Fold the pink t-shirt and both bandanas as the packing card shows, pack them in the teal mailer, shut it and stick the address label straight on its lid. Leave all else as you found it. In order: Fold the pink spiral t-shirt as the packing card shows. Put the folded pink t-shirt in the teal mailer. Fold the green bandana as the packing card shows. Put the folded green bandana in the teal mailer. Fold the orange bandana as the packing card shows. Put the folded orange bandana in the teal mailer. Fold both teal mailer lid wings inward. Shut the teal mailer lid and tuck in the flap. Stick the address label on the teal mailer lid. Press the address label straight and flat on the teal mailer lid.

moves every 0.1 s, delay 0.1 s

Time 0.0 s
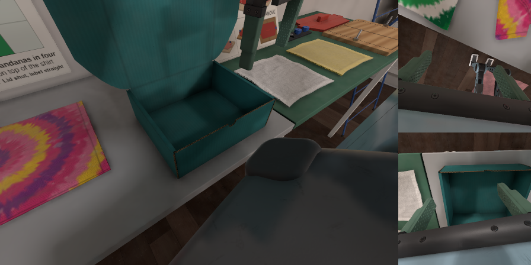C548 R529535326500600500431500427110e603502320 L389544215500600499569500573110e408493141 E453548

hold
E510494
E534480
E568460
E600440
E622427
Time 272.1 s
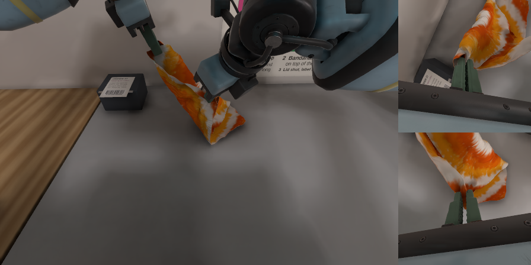C545 R510552331475583550577486562008e596524286 L476539355523591535531528409002e413521287 E500545

R520473500504489496500 L499477489506503502500
R521470501505489496500 L499476489505503502500
R522467502505489495500e515485487 L499474487505503502500
R522464503506489494500e514485487 L499472486506503502500
R521460502507489494500 L499470485507503502500
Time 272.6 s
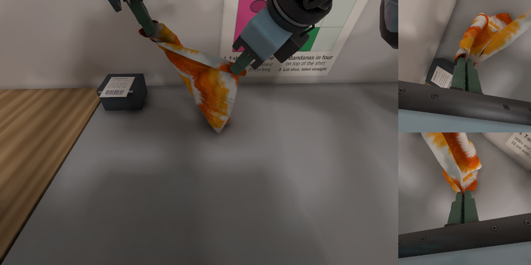C545 R521535332471580552561474575002e605518279 L475525349522587544524538411002e410515284 E500545

R521459502507489494500 L498469484507503502500
R521458503507489494500 L499470484506503502500e495484491
R521459503507489495500 L499471484506502503500e496482490
R520460503507490495500 L499472484506502503500
R518462503507490495500 L499474485506502502500
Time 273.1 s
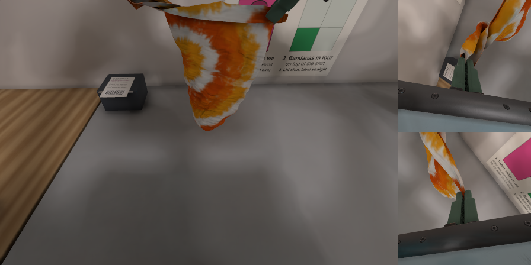C545 R533512333468576556541458581002e609511274 L475509340520582553518550415002e407507280 E500545

R516466502507491495500 L498476487505502502500
R514470502506493496500 L499479489504502502500
R512475502505494497500 L500482490503502501500
R509481502504495497500 L500487493503501501500
R505490501 L499493496
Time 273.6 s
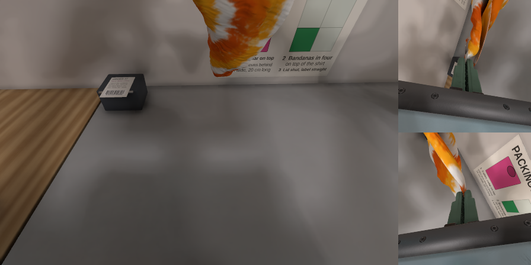C545 R540497333465573559527447581002e610507272 L474499334520579558514557419002e407502277 E500545

L499498499
hold
hold
hold
hold
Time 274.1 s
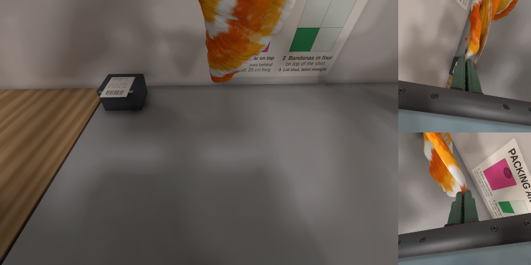C545 R540497333465573559526447581002e610507272 L474498334520578559514557419002e407502277 E500545

hold
hold
E500486
E500460
E500433
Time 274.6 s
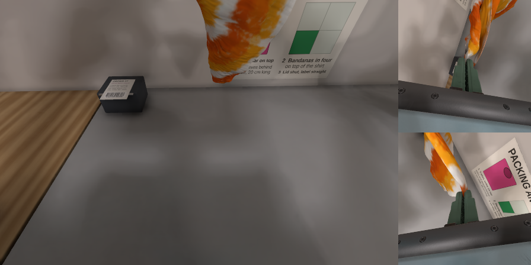C542 R540498333465573559526447581002e610508271 L474499333520578559514557419002e407503276 E500542

E500421
E500433
hold
hold
hold
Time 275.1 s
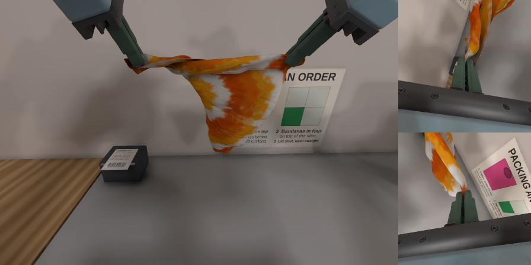C525 R540505331465573559526447581002e610515269 L474507331520578559514557419002e407510274 E500524

hold
hold
hold
hold
hold
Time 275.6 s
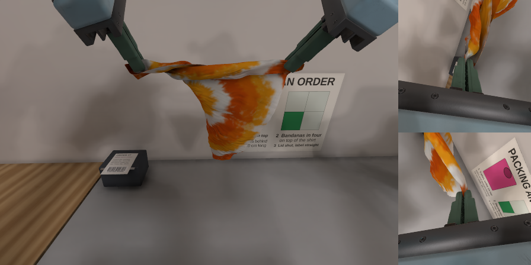C524 R540505331465573559526447581002e610516269 L474507331520578559514557419002e407510274 E500524

hold
hold
hold
hold
hold
hold
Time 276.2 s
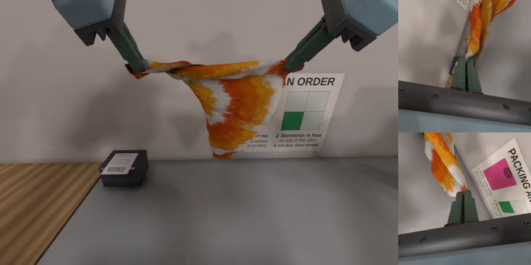C524 R540505331465573559526447581002e610516269 L474507331520578559514557419002e407510274 E500524

hold
hold
R499498500 L504507500499501498500
R497495500 L509514500497502495500
R496493501501501500500 L513521500496502492500
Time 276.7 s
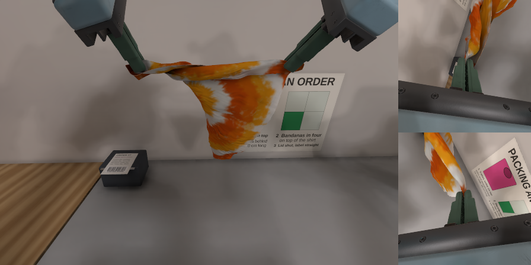C524 R539505331465573559526447581002e609515269 L475509331522579558515556418002e406512275 E500524

R495491500502501500500 L515525500495502490500e494517506
R494490500 L518528500494503489500e493520506
R494489500501500500500 L519530500494504488500
R494489500502501500500 L520532500494504488500
R494489500502501500500 L520533500493504488500
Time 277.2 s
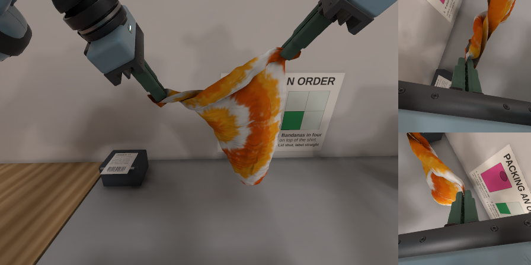C524 R537499331465571561527445579002e605511270 L484523331540578548520544412002e403524279 E500524

R494489500502501500500e491496504 L520531500493504487500
R494490501e491498505 L518530500494503487500
R495492501501500500500e493498503 L516527500494503488500
R496493500502500500500 L513524500494504489500
R497494500 L510519499495503491500
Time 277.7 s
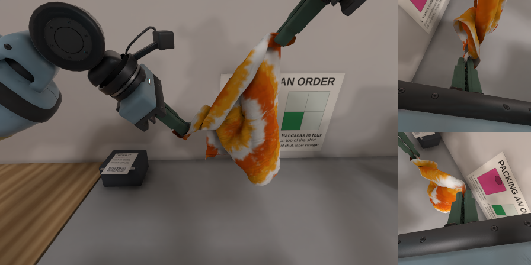C524 R534494331466569564528443577002e601510271 L494539331560571536522528407002e401540282 E500524

R498496500 L507514500497502493511
R499498500500501500500 L504509500498502494500
L501507500498502495522
L500505500498502496500
L500504500498502497514
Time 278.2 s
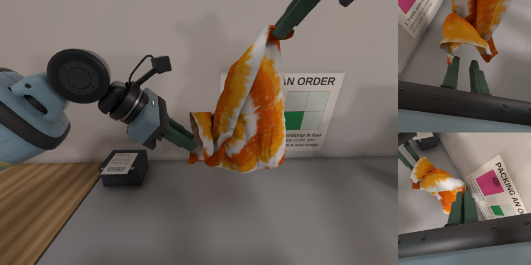C524 R533493331467569565529442576002e600509271 L497545331570565529521520404026e399547282 E500524

L500503501498502497500
L498503500499502496505
L493503500499502494500
L487504499498502493505
L479504498498503493500e482514489
